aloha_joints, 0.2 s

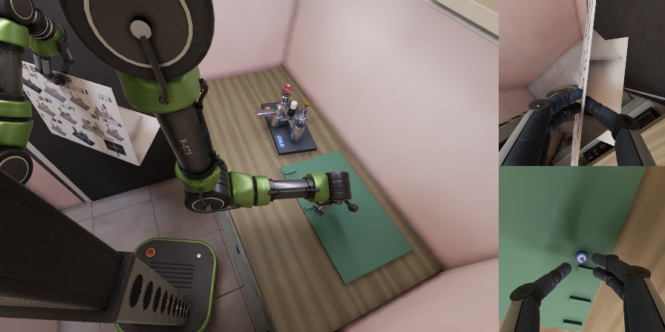R joints 79 -1 87 26 -54 137, 202 -633 907, 0 0 -100, -70 71 0, 30, tips 0 -24 145, 12 23 147, -12 23 147. L joints -8 -4 142 -5 -103 160, 406 223 1197, -4 29 -96, 94 -32 -13, 0, tips 0 7 144, 12 -6 146, -12 -7 146. Torso joints 827. Base. Camera -175 -321 1671, 56 -4 -82, 5 -100 8
[-0.141, -0.072, 2.477, -0.094, -1.797, 2.791, 0.00, 0.000, 0.007, 0.144, 0.012, -0.006, 0.146, -0.012, -0.007, 0.146, 1.379, -0.020, 1.516, 0.461, -0.943, 2.386, 0.24, 0.000, -0.024, 0.145, 0.012, 0.023, 0.147, -0.012, 0.023, 0.147, 0.827, 0.000, 0.000, 0.000]

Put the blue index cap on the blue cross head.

[-0.143, -0.071, 2.479, -0.095, -1.799, 2.791, 0.00, 0.000, -0.017, 0.130, 0.012, 0.018, 0.131, -0.012, 0.017, 0.132, 1.380, -0.015, 1.497, 0.475, -0.939, 2.359, 0.24, 0.000, -0.024, 0.145, 0.012, 0.023, 0.147, -0.012, 0.023, 0.146, 0.827, 0.000, 0.000, 0.000]
